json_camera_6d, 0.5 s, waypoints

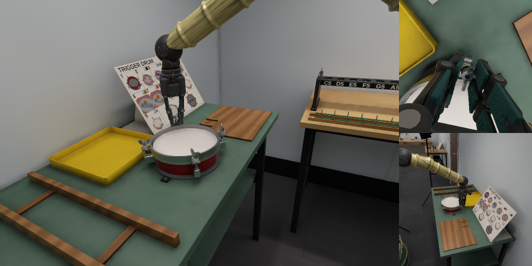R -84 -55 856, 5 90 43, 98 -13 15, 20. Base. Camera 417, -6 -90 -44
{"arm": {"position": [-0.084, -0.055, 0.856], "rotation": [-0.191, -0.418, 0.888, 0.980, -0.128, 0.151], "gripper": 0.020}, "base": [0.000, 0.000, 0.000]}

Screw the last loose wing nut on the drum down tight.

{"arm": {"position": [-0.069, -0.076, 0.853], "rotation": [-0.190, -0.420, 0.887, 0.980, -0.130, 0.148], "gripper": 0.022}, "base": [0.000, 0.000, 0.000]}
